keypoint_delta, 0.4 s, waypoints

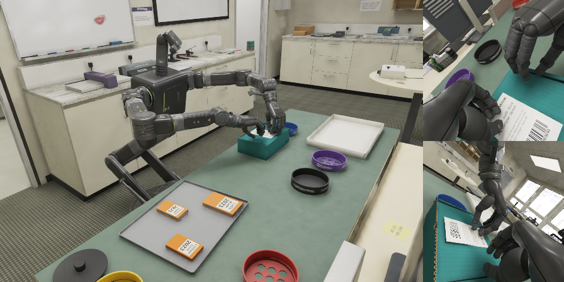R 184 547 1195, 44 88 17, 83 -47 30, 14, tips 16 32 124, 21 61 126, 4 61 125, -12 62 121, -28 64 109. L 267 564 1264, -10 99 -5, -39 1 92, 8, tips 15 -36 124, 21 -59 125, 4 -58 125, -13 -59 122, -27 -61 109. Base. Camera 654, -1 43 90, 100 3 0

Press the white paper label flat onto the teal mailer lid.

R501504502497501499504497501t500499500i499500500m500500500r500500500 L500508499495499509501500494t500500500i500500500m500485506r500500500 B500500500
